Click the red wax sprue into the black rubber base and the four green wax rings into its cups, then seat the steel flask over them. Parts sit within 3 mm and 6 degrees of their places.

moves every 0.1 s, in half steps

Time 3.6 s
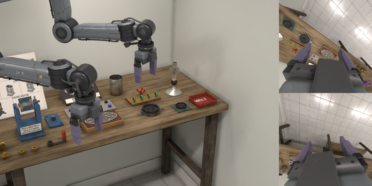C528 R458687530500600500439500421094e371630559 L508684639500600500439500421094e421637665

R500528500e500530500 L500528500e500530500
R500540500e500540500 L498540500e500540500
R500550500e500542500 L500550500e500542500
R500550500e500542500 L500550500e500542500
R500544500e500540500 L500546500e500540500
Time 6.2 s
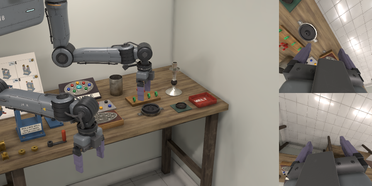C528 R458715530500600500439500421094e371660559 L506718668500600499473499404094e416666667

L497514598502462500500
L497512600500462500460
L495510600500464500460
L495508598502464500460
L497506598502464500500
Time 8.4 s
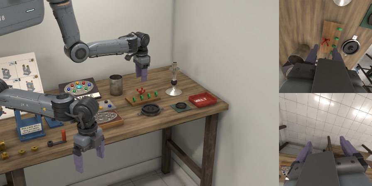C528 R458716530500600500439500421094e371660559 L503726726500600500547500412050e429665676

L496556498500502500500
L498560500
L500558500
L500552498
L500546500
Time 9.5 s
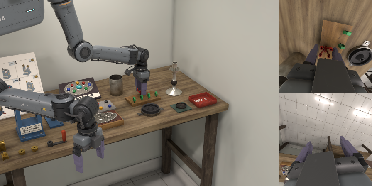C528 R458716530500600500439500421094e371660559 L503745726500600500546500411050e433664674

L500500500
L500500500500500500497
hold
L500500500500500500497
hold
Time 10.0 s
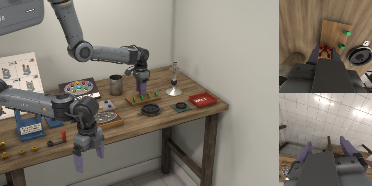C528 R458716530500600500439500421094e371660559 L503745726500600500546500411041e433664674

L500500500500500500497
hold
L500500500500500500497
hold
L500500500500500500497
L500500500500500500497
L500500500500500500497
L500500500500500500497
L500500500500500500497
L500500500500500500497
L500498500500500500497
L500486500500500500497
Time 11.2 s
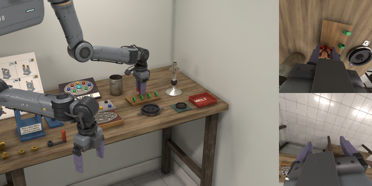C528 R458716530500600500439500421094e371660559 L503745726500600500546500411038e433664674

L500470500500500500497
L503452494500500500497
L506444485500502500497
L513460459500502500497
L522482432500502500497
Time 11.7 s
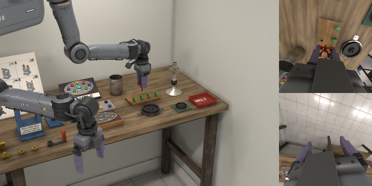C528 R458716531500600500439500421094e371660559 L505734720500600500545500411038e429665673

L528496412500502500497
L530500407500502500497
L530500409500502500497
L530500413498500500497
L524506426498500500497
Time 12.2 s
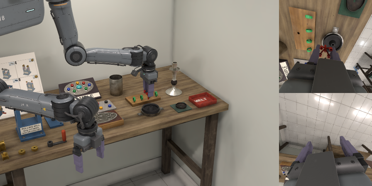C528 R458716530500600500439500421094e371660558 L513734695500600500544500410038e428665668

L518510446500502500497
L509512471500502500497
L503510490
L500506498
hold
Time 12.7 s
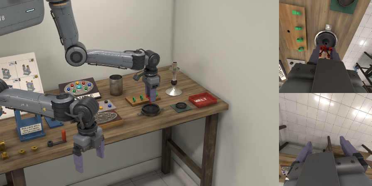C528 R458716530500600500439500421094e371660558 L515736689500600500543500410038e429665666

hold
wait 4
L502510500500498500500
L502518498
L502522498
L500522498
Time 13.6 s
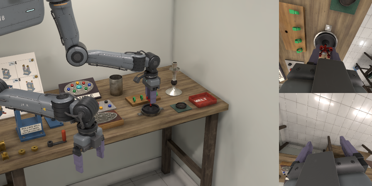C528 R458716530500600500439500421094e371660559 L515739689500600500544500410038e431665665

L500518500
L498514500
hold
L500502500
hold
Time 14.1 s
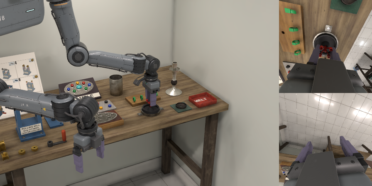C528 R458716530500600500439500421094e371660559 L515742689500600500544500410038e431665665

hold
L498506500500500502500
L494512499
L492518499500500502500
L488524497500500504500
L488522497
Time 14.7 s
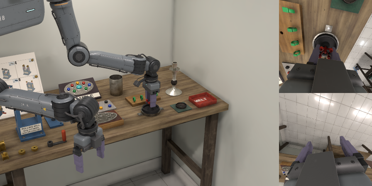C528 R458716530500600500439500421094e371660559 L515744689499600500544500410039e432665665

L486522496500500504500
L486524496
hold
hold
L492514499500500500490
L498504500500500498512
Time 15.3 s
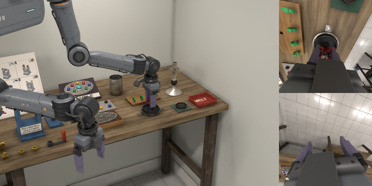C528 R458716531500600500439500421094e371660559 L515744689500600500544500410039e432665664

L500502500
hold
hold
hold
hold
L502496500
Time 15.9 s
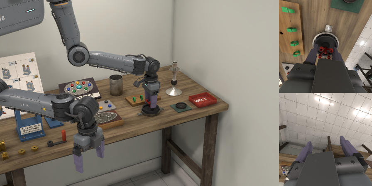C528 R458715530500600500439500421094e371660559 L515744689500600500544500410050e432665664

L500482500
L500468500
L500458502500498500500
L497458506500492500476
L492472517500474500500
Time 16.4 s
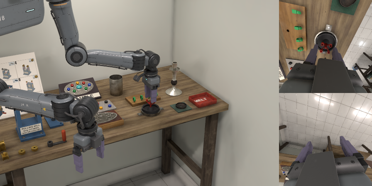C528 R458715530500600500439500421094e371660559 L515736689500600500546500411050e429665666

L485490529500454500500
L480500540500438500500
L479502546500430502500
L479500548500426502500
L479500548500424500500
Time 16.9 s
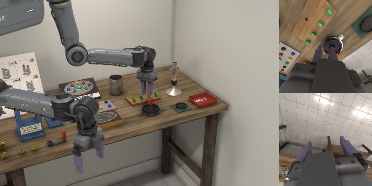C528 R458715530500600500439500421094e371660559 L509734700500600500588500452026e430665666

L477502548500426500500
L477502546502426500500
L482508540502426500500
L485514529500428500500
L492518515500438500500
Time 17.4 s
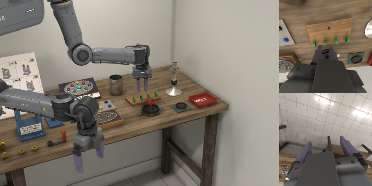C528 R458716531500600500439500421094e371660559 L504736711500600500598500521026e435664665

L497520508500452502500
L500516502500470502500
L500508502502486500500
L500504500502494500500
hold
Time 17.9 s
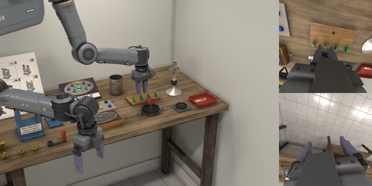C528 R457716530500600500439500421094e371660558 L503740712500600500589500546026e440663662

hold
hold
hold
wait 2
L498508500500504500500
L498518498500506500500
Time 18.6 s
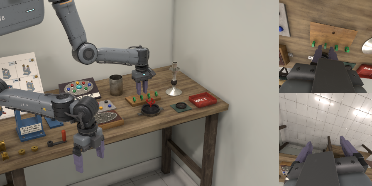C528 R458716530500600500439500421094e371660559 L503740712500600500589500545026e440663662

L500530498
L502538498
L500530500
L500518500
hold
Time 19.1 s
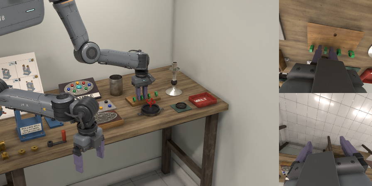C528 R457716530500600500439500421094e371660559 L503748712500600500590500544026e443662660

hold
L500500500500500498474
L498500500
hold
hold
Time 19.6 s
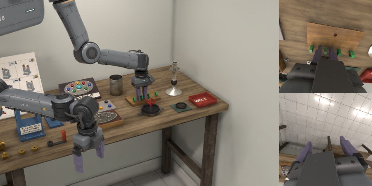C528 R458716530500600500439500421094e371660559 L503748712501600500590499544025e443662660

hold
hold
hold
hold
L500490500500510502500
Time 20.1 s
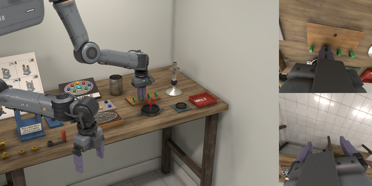C528 R458716530500600500439500421094e371660559 L503748712500600500590499544008e443662660

L500478500500524502500
L500460502500542500500
L500446500500556500500
L503444492498564500500
L510448485498568500500
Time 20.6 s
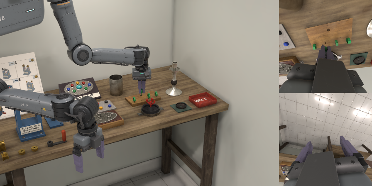C528 R457716530500600500439500421094e371660558 L504737712500600500600500503008e433665666

L519460472500570500500
L526476461500570500500
L534488447500568500500
L539496440498568500500
L541500438498568500500
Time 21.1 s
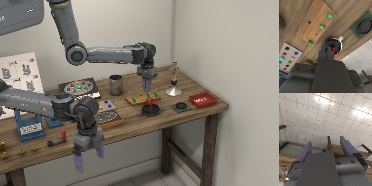C528 R458716530500600500439500421094e371660559 L511730700500600500580500440008e429665669

L541500442500564500500
L533500451500552500500
L524500464498538500500
L515500477498524498500
L507500489500512498500
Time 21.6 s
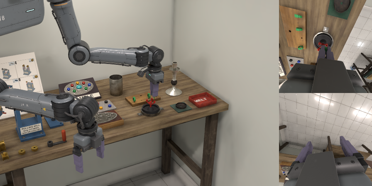C528 R458716530500600500439500421094e371660558 L519730688500600500546500411008e433665668

L503500494500506500500
hold
hold
hold
hold
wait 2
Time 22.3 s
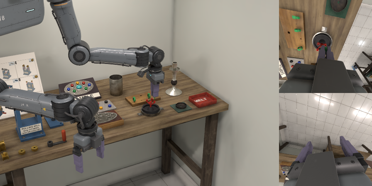C528 R458716530500600500439500421094e371660559 L520730687500600500544500410008e433665668

L498510500
L496520500
L498522500
L500518500
L496514500
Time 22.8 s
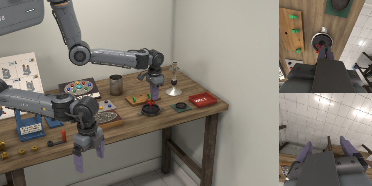C528 R458716530500600500439500421094e371660559 L519735687500600500544500410008e434664667

L492516497500500502500
L488520497500500504500
L486522496
L486522498
hold
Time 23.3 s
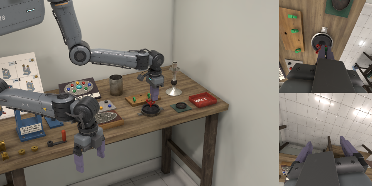C528 R458716531500600500439500421094e371660559 L519735687500600500544500410009e433664666

hold
hold
L492510499500500502500
L498504500500500500510
L500502500500500498508
hold
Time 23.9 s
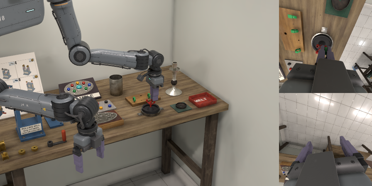C528 R458716530500600500439500421094e371660558 L519736687500600500544500410017e433664666

hold
L500496500
L500482500
L500468500500498500500
L498460502500496500500
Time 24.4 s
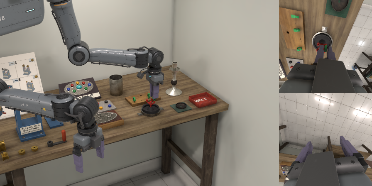C528 R458715530500600500439500421094e371660559 L519731687501600500545500411016e433665667

L493460507500490500510
L480476518500470502500
L465492526500450502500
L454500533500438500500
L450502537500430500500
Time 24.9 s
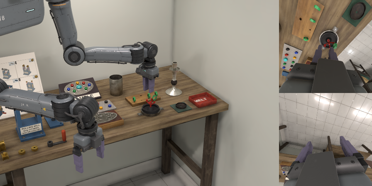C528 R458716530500600500439500421094e371660559 L511726694500600500577500436026e427666669

L449502541500426500500
L449500541500424500500
L449502541500424502500
L451508539500426502500
L460522532502428500500
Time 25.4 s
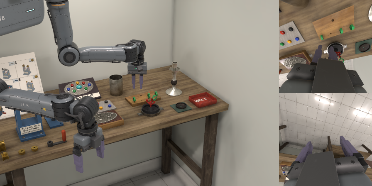C528 R458716531500600500439500421094e371660559 L497728705500600500600500503026e420666669

L469538523502430500500
L482548514500440500500
L493550505500454500500
L500536500500470500500
L500520500500486502500
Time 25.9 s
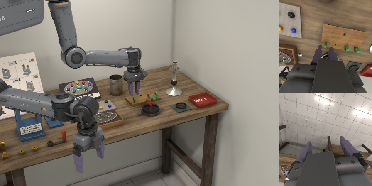C528 R458715530500600500439500421094e371660559 L494739707500600499589500546026e428665659

L500510502502494502500
L500502502502498500500
L500500498
hold
hold
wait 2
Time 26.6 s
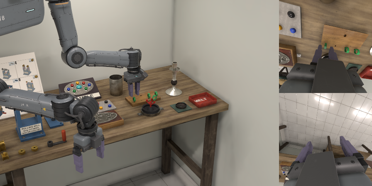C528 R458716530500600500439500421094e371660559 L493740707500600500588500548026e428665658

L500502498500504500500
L500508498500506500500
L500518498500506500500
L502524498500504500500
L502530500
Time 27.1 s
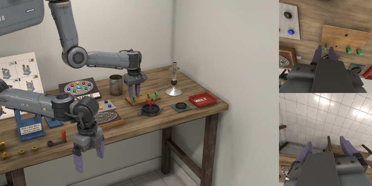C528 R458716530500600500439500421094e371660559 L494743707500600500590500544026e430665657

L500530500
L500522500
L500512500
hold
hold
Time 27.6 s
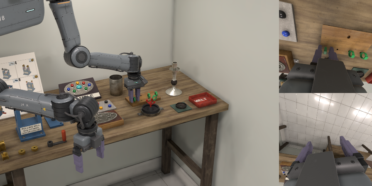C528 R458716530500600500439500421094e371660558 L494748707500600500590500544026e432664655

L498500500500500500474
hold
hold
hold
hold
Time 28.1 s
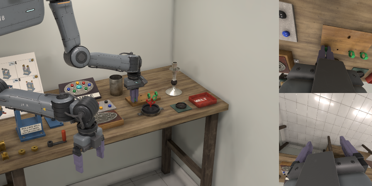C528 R458716530500600500439500421094e371660559 L494748707500600500590500544008e432664655

hold
hold
hold
L500484500500512500500
L502464502500526500500
L504440502500546500500
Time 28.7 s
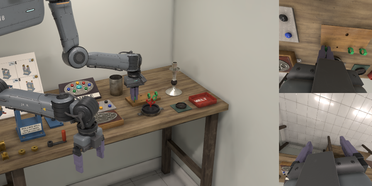C528 R458715530500600500439500421094e371660559 L494744707500600501594500535008e429665657

L506422499498562500500
L511424491498570500500
L522434484500574500500
L532450479500576500500
L541464476498576500500
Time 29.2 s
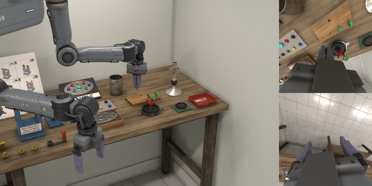C528 R457716531500600500439500421094e371660559 L498726704500600501595500470008e419666670

L549478471498574500500
L556490466500572500500
L558500466500570500500
L552508469500562500500
L539524478500546498500
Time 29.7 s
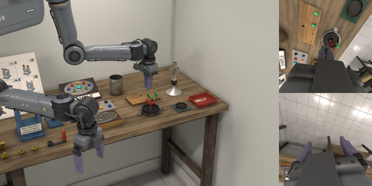C528 R458716530500600500439500421094e371660558 L513724696500600500555501417008e427665671

L524538486500528498500
L509532493498512500500
L502518496500504500500
L500510500
hold
